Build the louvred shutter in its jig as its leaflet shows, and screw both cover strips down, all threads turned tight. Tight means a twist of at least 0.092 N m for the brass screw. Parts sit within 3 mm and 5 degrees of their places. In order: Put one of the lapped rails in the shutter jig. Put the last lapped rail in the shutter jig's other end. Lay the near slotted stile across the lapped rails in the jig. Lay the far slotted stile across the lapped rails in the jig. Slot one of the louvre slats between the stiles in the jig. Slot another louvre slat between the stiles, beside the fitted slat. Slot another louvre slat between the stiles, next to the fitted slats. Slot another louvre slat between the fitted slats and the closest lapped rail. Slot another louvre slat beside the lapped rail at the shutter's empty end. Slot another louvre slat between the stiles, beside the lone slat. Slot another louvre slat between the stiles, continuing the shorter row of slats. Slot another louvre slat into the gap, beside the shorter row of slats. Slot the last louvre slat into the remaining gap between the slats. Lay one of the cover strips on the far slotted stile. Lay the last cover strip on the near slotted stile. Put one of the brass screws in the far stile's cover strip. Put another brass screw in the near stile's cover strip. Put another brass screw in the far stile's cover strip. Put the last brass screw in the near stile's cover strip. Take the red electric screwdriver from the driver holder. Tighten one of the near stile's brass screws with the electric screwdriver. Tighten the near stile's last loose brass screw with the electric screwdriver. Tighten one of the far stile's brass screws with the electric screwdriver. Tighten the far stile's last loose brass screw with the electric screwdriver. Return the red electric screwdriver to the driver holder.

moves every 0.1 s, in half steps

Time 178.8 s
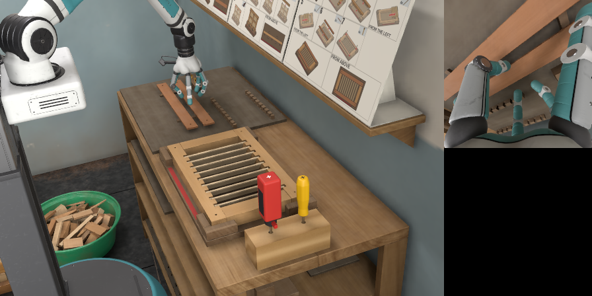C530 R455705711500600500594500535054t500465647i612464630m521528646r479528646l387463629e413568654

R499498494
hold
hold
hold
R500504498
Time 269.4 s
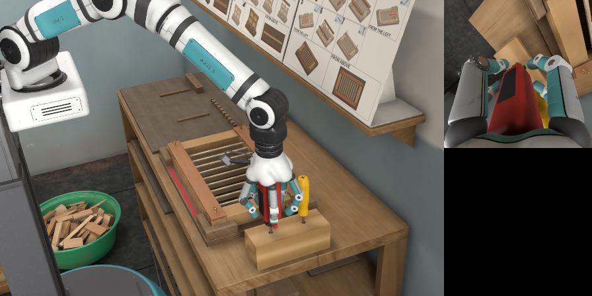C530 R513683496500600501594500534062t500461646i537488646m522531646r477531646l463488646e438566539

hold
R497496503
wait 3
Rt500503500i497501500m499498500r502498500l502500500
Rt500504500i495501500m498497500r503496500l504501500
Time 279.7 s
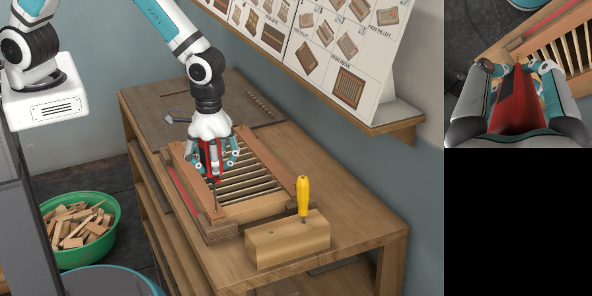C530 R481668522498600500591502542039t500471646i527490646m518520645r491524645l476495645e418534554

R496496501500480500500
R496494501500482500500
R497494503500482500500
R499494502500482500500i460511472m479471476r518468474l534511475
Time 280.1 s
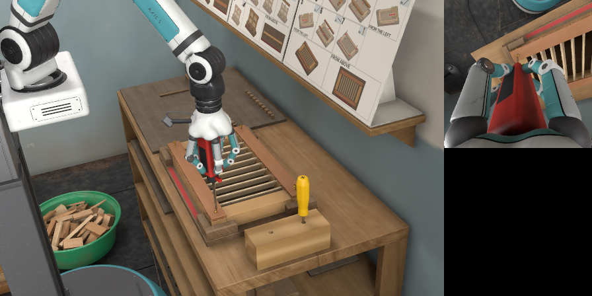C530 R481667522498600500584502555039t500471646i527490646m519520645r491524645l476495645e417533554

R498494500
R498496500500496500500
R496496501
hold
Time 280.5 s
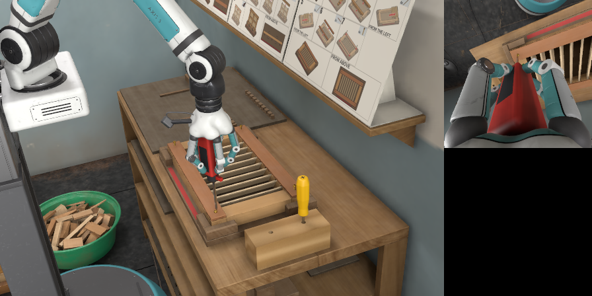C530 R481667522498600500581502559039t500471646i527489646m519520645r492524645l476496645e417533555

R498494500
R498486500m479471476r518469475
R497476505
R487464524500504500500
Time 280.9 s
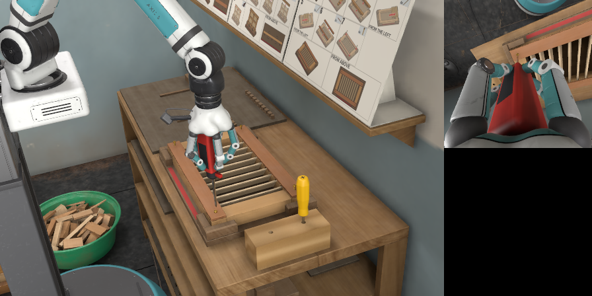C530 R481664523498600500581502559039t500471646i527489646m520520645r492524645l476496644e416532555

R479458550500508498500
R468466583500512498500
R459482606500516500500
R453490616500516502500
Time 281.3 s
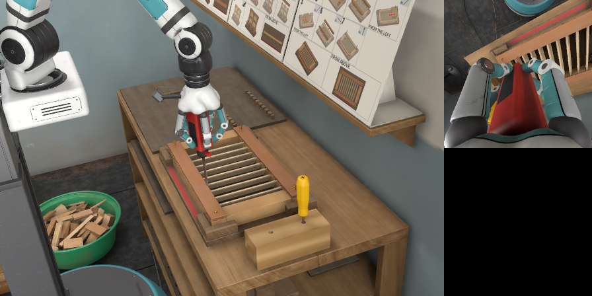C530 R474659541498600499586502550039t500471646i527489646m520519645r492524644l476496644e408525564

R453492618500516500500
R455490617502518500500
R453490618502518500500
R455490615502518500500
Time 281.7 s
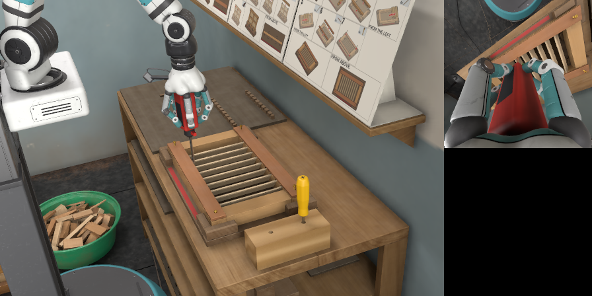C530 R465658566499600499592501539039t500471646i527489646m520519645r493524644l476496644e399520574

R455492615502518501500
R455492617502518501500i459511471l533511475
R455492617502516500500
R455490617502516500500
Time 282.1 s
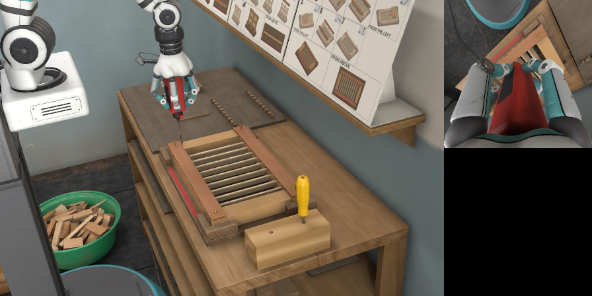C530 R455656591499600499596501527039t500471645i527489646m520519645r493525644l476497644e390517581

R456494613502516500500
R464510595502514501500
R473524570504512501500
R486526538
